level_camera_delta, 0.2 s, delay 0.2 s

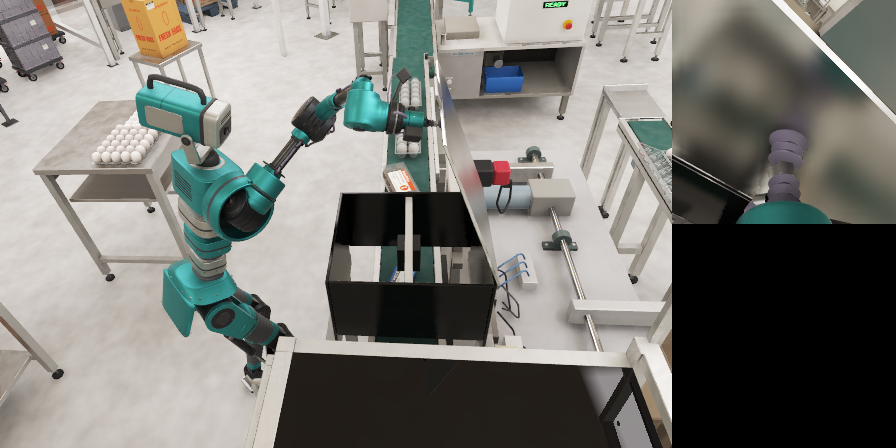R 182 536 875, 98 20 -8, 12 -80 -59, 40. Camera 1159, -7 67 74, 100 10 0

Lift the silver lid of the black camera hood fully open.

R583507491499503489500
